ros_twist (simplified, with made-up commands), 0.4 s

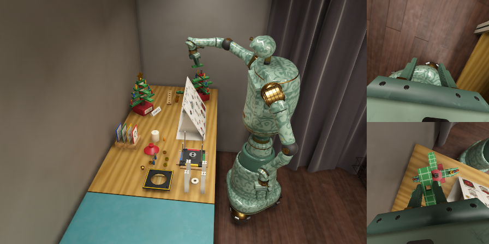R 473 -544 1100, -28 -17 -94, -51 86 0, 28. L 25 339 496, -5 19 -98, 100 2 -5, 54. Base. Camera 533 1568 1954, 2 -83 -56, -100 -3 0

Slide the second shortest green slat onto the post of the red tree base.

right_twist: {linear: {x: -0.074, y: 0.022, z: -0.017}, angular: {x: 0.01, y: 0.00, z: -0.02}}
right_gripper: {position: 0.018}
left_twist: {linear: {x: 0.000, y: 0.000, z: 0.000}, angular: {x: 0.00, y: 0.00, z: 0.00}}
left_gripper: {position: 0.054}
cmd_vel: {linear: {x: 0.000, y: 0.000}, angular: {z: 0.000}}
